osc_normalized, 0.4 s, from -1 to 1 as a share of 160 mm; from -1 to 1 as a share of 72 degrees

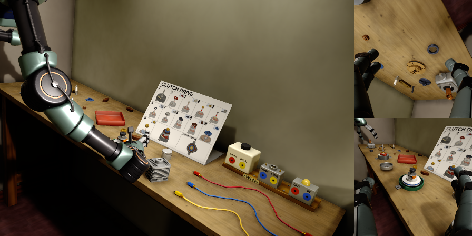R 406 -322 138, 49 87 -7, 87 -48 14, 126, tips 0 -75 146, 12 74 147, -12 74 147. L 381 407 132, 35 14 -92, -77 60 -20, 110, tips 0 64 146, 12 -64 147, -12 -63 147. Base. Camera -199 -1139 599, 68 66 -33, 73 -66 17

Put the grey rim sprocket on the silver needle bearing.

[0.002, 0.003, 0.000, 0.000, 0.000, 0.000, -1.00, 0.000, 0.000, 0.000, 0.000, 0.000, 0.000, 0.000, 0.000, 0.000, 0.002, 0.376, -0.426, -0.083, 0.189, 0.030, -0.36, 0.000, -0.042, 0.002, 0.000, 0.089, -0.001, 0.000, 0.089, -0.001, 0.000, 0.000, 0.000]
